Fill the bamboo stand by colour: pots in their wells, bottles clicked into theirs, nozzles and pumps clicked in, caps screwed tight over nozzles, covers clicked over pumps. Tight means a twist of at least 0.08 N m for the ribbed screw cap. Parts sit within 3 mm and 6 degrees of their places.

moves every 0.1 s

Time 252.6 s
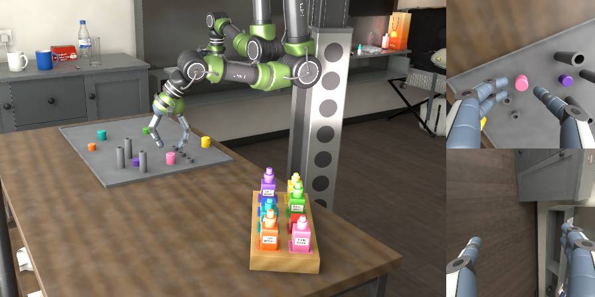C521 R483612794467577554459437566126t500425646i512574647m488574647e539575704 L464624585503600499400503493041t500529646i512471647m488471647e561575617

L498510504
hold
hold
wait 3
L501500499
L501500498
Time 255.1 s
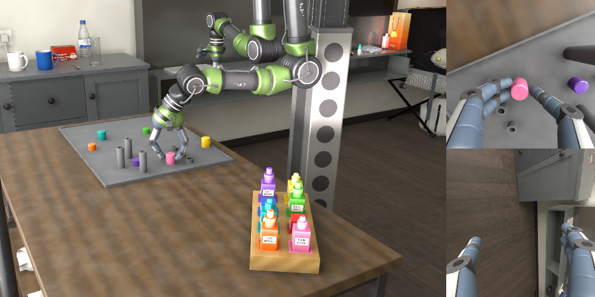C521 R483612794467577554459437566126t500425646i512574647m488574647e539575704 L464634586502600500400502493026t500522645i512479647m488479647e561575617

Lt500495500i500505500m500505500
Lt500495500i500505500m500505500
Lt500499500i500501500m500501500
Lt500495498i500504499m500504499
Lt500491496i500507497m500507497
Lt500489496i500508497m500509497
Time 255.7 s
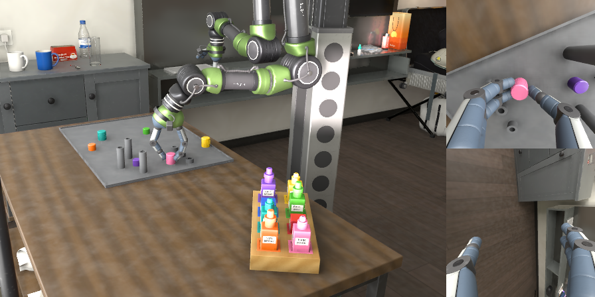C521 R483612794467577554459437566126t500425646i512574647m488574647e539575704 L464634586502600500400502493019t500518645i512482647m488482647e561575617

L502494498500499500500t500490496i500508497
L504482494500498500500t500489496i500509497m500509497
L512473481500495500500
L524471463500489500500
L535475448500484500500
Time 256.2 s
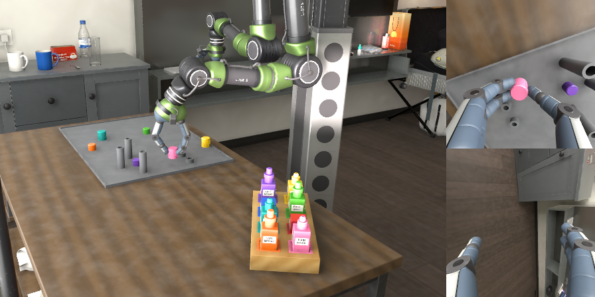C521 R483612794467577554459437566126t500425646i512574647m488574647e539575704 L467627580502600500401502487018t500518645i512482647m488482647e561575619

L541480439500482500500
L542484435500481500500
L542485434499481500500
L543486434499481499500
L543486434499481499500
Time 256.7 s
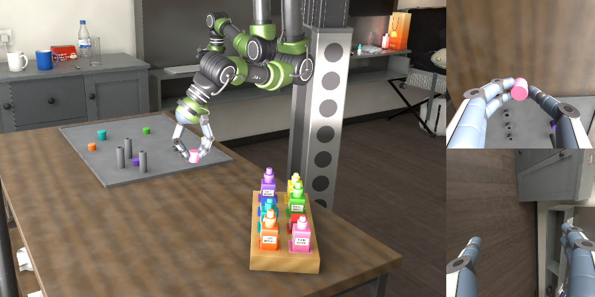C521 R483612794467577554459437566126t500425646i512574647m488574647e539575704 L485619553501600501408502460018t500518645i512482647m488482647e555575625

L543486433500480499500
L543486433500480499500
L544486433499481499500
L544485433499481499500
L543485434499481500500
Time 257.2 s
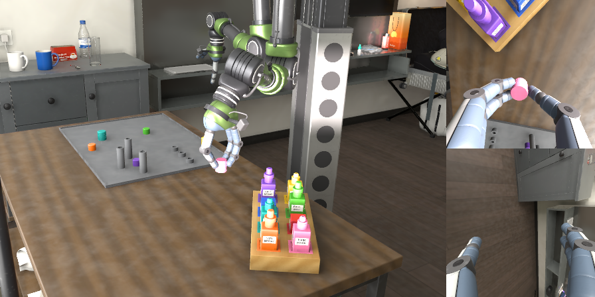C521 R483612794467577554459437566126t500425646i512574647m488574647e539575704 L504613524501600502424502435018t500518645i512482647m488482647e545577613

L543485433499480500500
L543486434500481499500
L543485434500481499500
L543485434500481499500
L543485434499480500500
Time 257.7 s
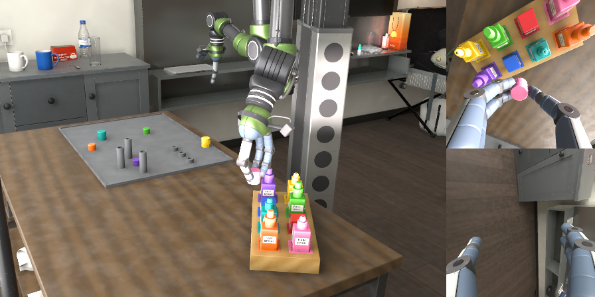C521 R483612794467577554459437566126t500425646i512574647m488574647e539575704 L523607494501600503446503416018t500518645i512482647m488482647e541574590

L543485435499481500500
L542486436499481500500
L539491442499483499500
L532499451499485499500
L523507466499489499500
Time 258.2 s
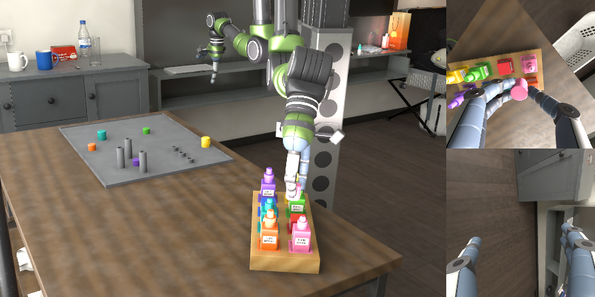C521 R483612794466577554459436566126t500425646i512574647m488574647e539575704 L540603467500600503471503404018t500518645i512482647m488482647e544566567

L513510481t500490497m500510497
L505509493
hold
hold
hold
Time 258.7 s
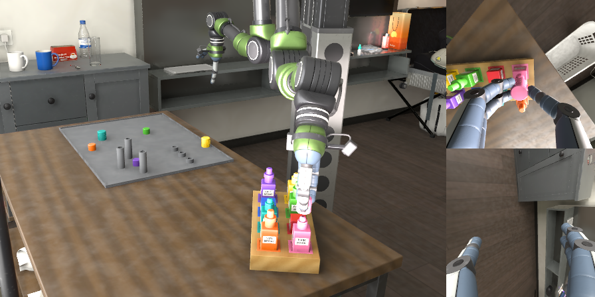C521 R483612794467577554459436566126t500425646i512574647m488574647e539575704 L543606462501600502476502403018t500518645i512483647m488482647e545564563

hold
hold
hold
L500499502
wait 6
R500499501
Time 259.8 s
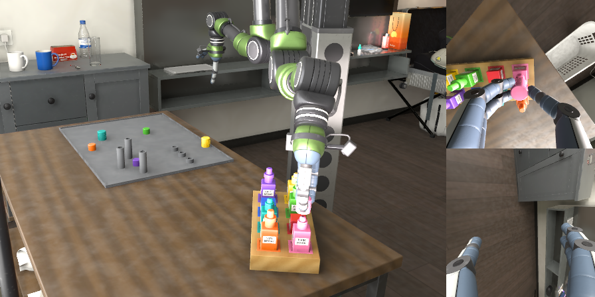C521 R483612794467577554459436566126t500425646i512574647m488574647e539575704 L543606462501600502476502403018t500518645i512483647m488482647e545564563

R500495501e500495500 Le500496501
R500490501e500490500 Le500491502
R501485501e500484500 Le500485503
R501483501e500482500 Le500483503
R501483501e500482500 Le500483503
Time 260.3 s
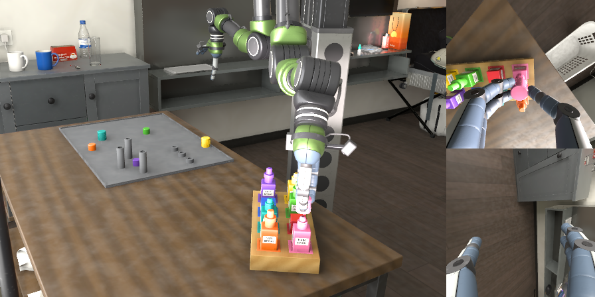C521 R483607794467577554459436566126t500425646i512574647m488574647e539570704 L543606462501600502476502403018t500518645i512483647m488482647e545560564

R501486501e500485500 L501499502e500486502
R500491501e500490500 Le500491502
hold
hold
hold
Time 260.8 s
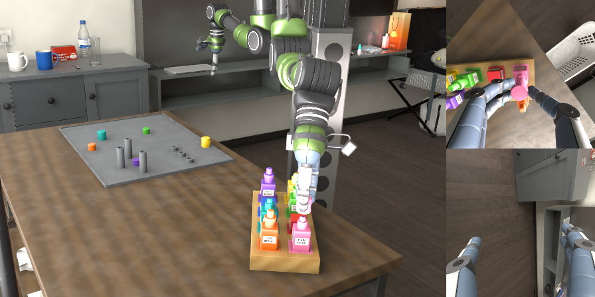C521 R483603794467577554459437566126t500425646i512574647m488574647e539566704 L543606462501600502476502403018t500518645i512483647m488482647e545556565

L500502501501500500500
L500505501502500500500
L500507501502500500500
L501506500
L501506501
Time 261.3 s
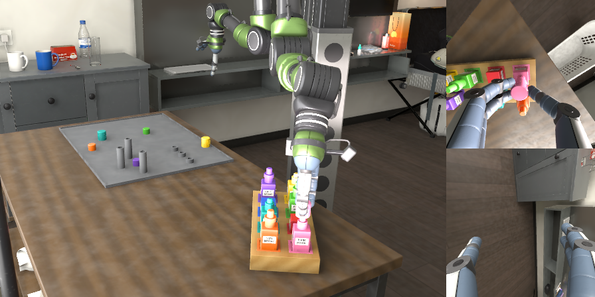C521 R483603794467577554459436566126t500425646i512574647m488574647e539566704 L543609462501600504476504403018t500518645i512483647m488482647e545555564

L501506501
L500508501
L500510501
L500509501
L500507501
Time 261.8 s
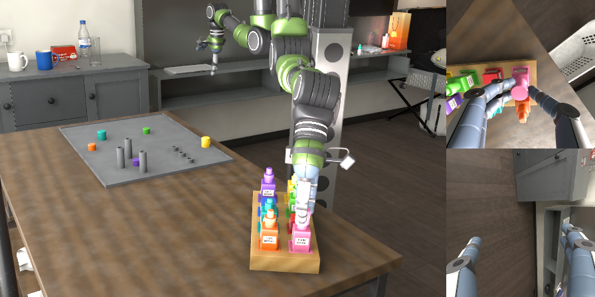C521 R483603794467577554459436566126t500425646i512574647m488574647e539566704 L543613462501600504476504403018t500518645i512483647m488482647e545555563

L500504501
L500502501
hold
hold
L500502501501513500500
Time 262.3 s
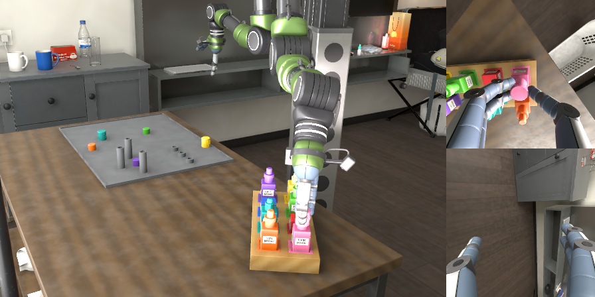C521 R483603794467577554459437566126t500425646i512574647m488574647e539566704 L543613462501600504475504403018t500518645i512483646m488482647e545555563

L500502501501527500500
R501500501 L500502502500543500500
L499502502500553500500
L499502502500559500500
L499502502500561500500
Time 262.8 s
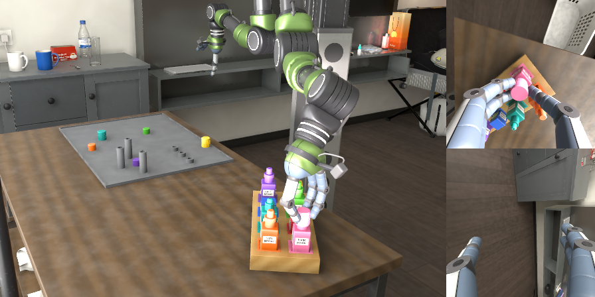C521 R483603794467577554459437566126t500425646i512574647m488574647e539566704 L543613462504600503419505441018t500518645i512483646m488482647e548552558

L499502502500561501500
L500502502500562501500
L500502502500562501500
L500502503500560500500
L500502503501554500500
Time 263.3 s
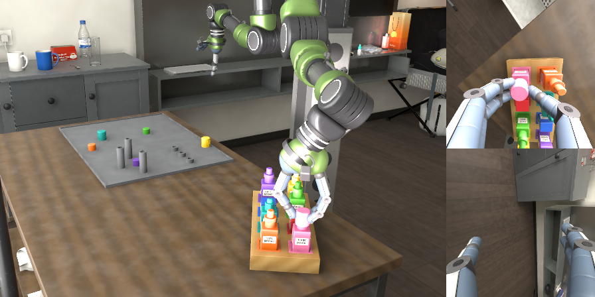C521 R483603794467577554459437566126t500425646i512574647m488574647e539566704 L543613463505600497404505528018t500518645i512483646m488482647e550541545

L500502502501545500500
L500502502501529501500
hold
hold
hold
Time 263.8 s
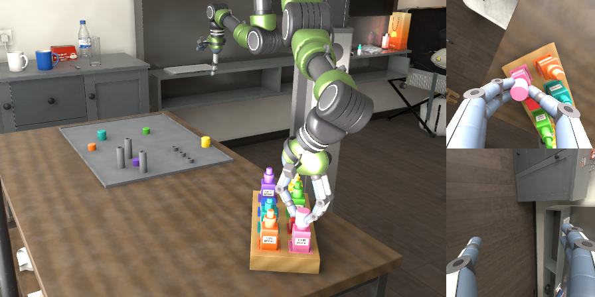C521 R483603794466577554459436566126t500425646i512574647m488574647e539566704 L543614463503600497418504558018t500518645i512483646m488482647e549532537

hold
L500500502t500495499i500504499m500505499
L500498502500498499500t500501500i500501500m500501500
L500498502500487499500t500501500i500499500m500499500
L500498501500473499500t500502500i500497500m500497500
L500498501499457498500t500503500i500496500m500496500
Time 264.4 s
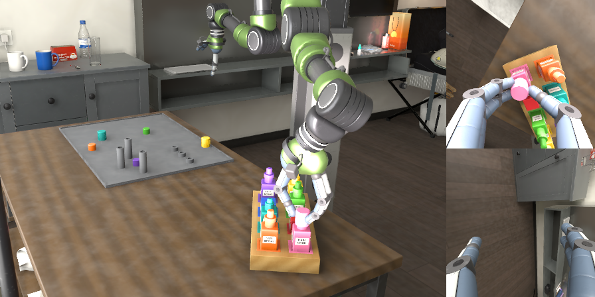C521 R483603794467577554459436566126t500425646i512574647m488574647e539566704 L543613463505600498411505546022t500520646i512481647m488480647e549536540

L500497500499447498500t500506500i500493500m500493500
L500498501500441497500m500495500
L500498500500439498500
L500498500501438498500
L500498500501438498500
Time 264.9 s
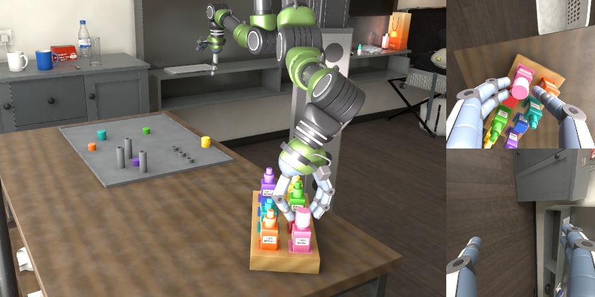C521 R483603794467577554459436566126t500425646i512574647m488574647e539566705 L543613463509600504408509462034t500526646i512474647m488475647e548548553

L500498500501438498500
L501498500501440498500
L501498500501446499500
L501498500502455499500
L500498500501471500500
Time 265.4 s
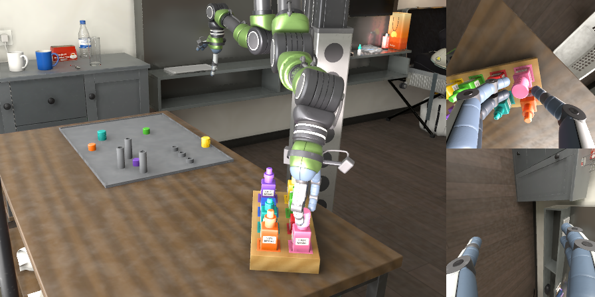C521 R483603794467577554459436566126t500425646i512574647m488574647e539566704 L543612462504599513469513406035t500526646i512474647m488474647e545552558

L500498500
hold
hold
hold
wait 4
L501501501t500495500i500505500m500506500
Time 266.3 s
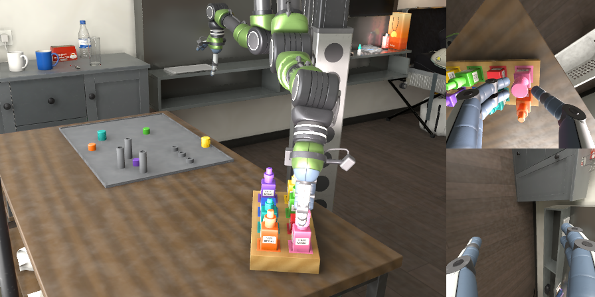C521 R483603794467577554459436566126t500425646i512574647m488574647e539566704 L543612462502599513480513403035t500526646i512474647m488474647e544552558

L501502501500502500500
L500502501500515500500t500495500i500505500m500506500
L500501501500530499500t500499500i500501500m500502500
L499500501500547500500t500489496i500508497m500509497
L499501502500558500500t500479491i500516494m500516493
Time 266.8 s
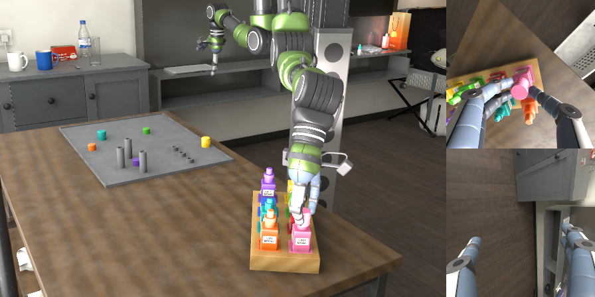C521 R483603794467577554459436566126t500425646i512574647m488574647e539566704 L543613462507599512452514413021t500520645i512480646m488482647e545551557

L499500502500565500500t500475488i500520493m500520492
L500500503499567500500t500478490i500518494
L500500503499568501500
L500500503500568501500i500517494m500518493
L501500503500567501500t500480491i500516494m500517493
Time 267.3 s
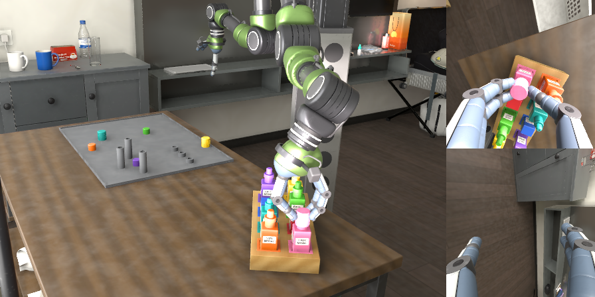C521 R483603794467577554459437566126t500425646i512574647m488574647e539566705 L543614463514599500401514494017t500517644i512483646m488483646e547545549

L501500503500567500500t500481492i500515494m500516494
L501500503500567500500
L502500503500568499500
L502499502501568499500
L502499502500568499500
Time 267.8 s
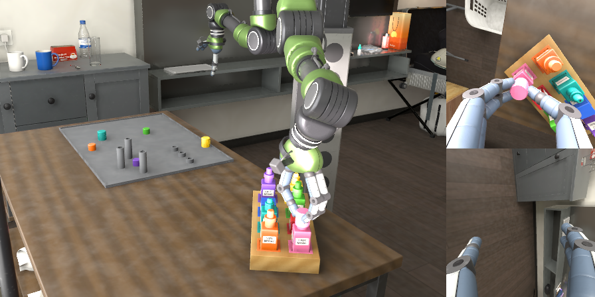C521 R483603794466577554459436566126t500425646i512574647m488574647e539566704 L543614463508599487443515581017t500517644i512483646m488483646e546536540

L503499502500567499500
L503500502500567499500
L502500501500567499500
L502500501500568499500t500482492m500515494
L502500500500568499500
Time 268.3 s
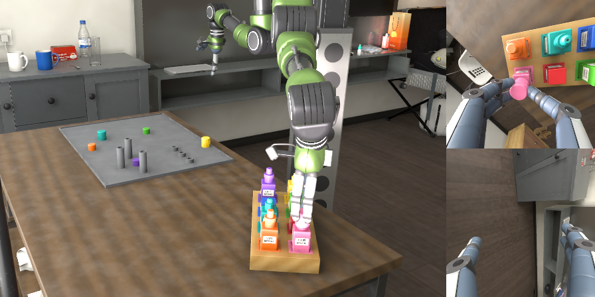C521 R483603794467577554459436566126t500425646i512574647m488574647e539566705 L544614463493599486540515591017t500517644i512483646m488483646e542535539

L502500500500568499500
L502500499500567499500
L502500499500567499500
L501499499499568499500
L500499499499568500500
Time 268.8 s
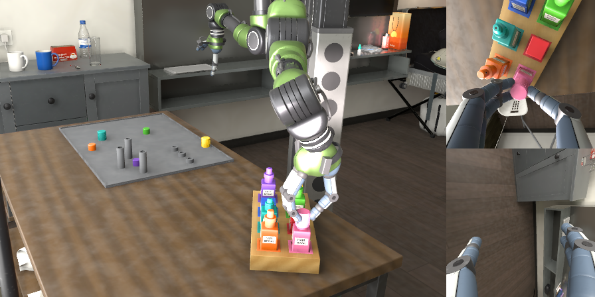C521 R483603794467577554459436566126t500425646i512574647m488574647e539566705 L544614463485599498598515513017t500517644i512483646m488483646e540543547

L500500500499568500500
L500500499499567500500
L500500500499567500500
L499500500499566500500
L499499500499559500500
